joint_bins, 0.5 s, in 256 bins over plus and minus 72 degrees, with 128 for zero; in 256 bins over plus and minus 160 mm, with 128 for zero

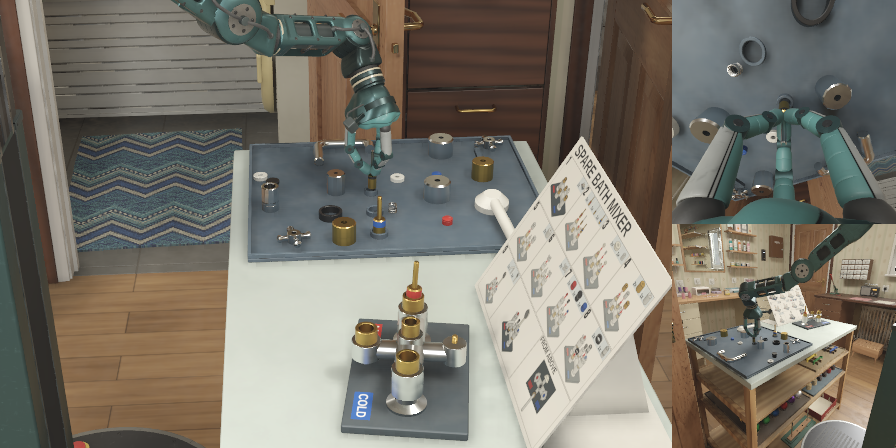R joints -32 41 36 -41 -81 -80, 538 204 64, 1 0 -100, -51 86 0, 1, tips 0 -9 152, 7 4 152, -8 5 152. Torso joints 809. Base. Camera 382 -1628 956, 4 87 -48, 100 -5 -1

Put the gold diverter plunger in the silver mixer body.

139 114 173 130 111 97 0 128 128 128 128 128 128 128 128 128 128 128 128 128
